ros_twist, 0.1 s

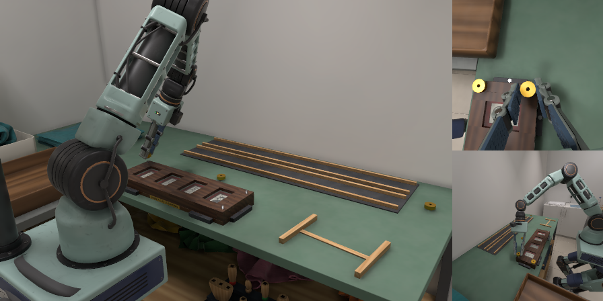R 445 327 82, -15 45 -88, 95 32 0, 26. Base. Camera -336 -601 512, 73 58 -35, 61 -79 -3

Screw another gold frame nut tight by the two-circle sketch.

twist: {linear: {x: 0.004, y: -0.001, z: -0.030}, angular: {x: 0.00, y: 0.00, z: 0.00}}
gripper: {position: 0.017}
cmd_vel: {linear: {x: 0.000, y: 0.000}, angular: {z: 0.00}}
